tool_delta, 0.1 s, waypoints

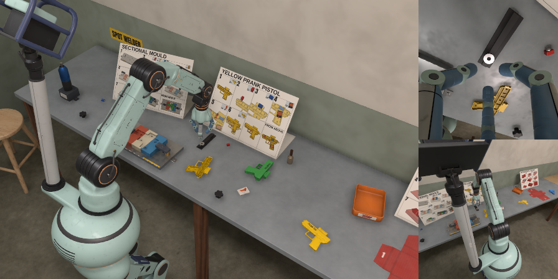R -39 1358 1495, -2 100 0, 81 1 -59, 36, tips 0 -26 146, 22 13 146, -23 13 147. Base. Camera 1444, 0 68 73, 100 0 0

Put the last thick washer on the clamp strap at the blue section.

R501502513499501500499i499499501m500500500 B500500500
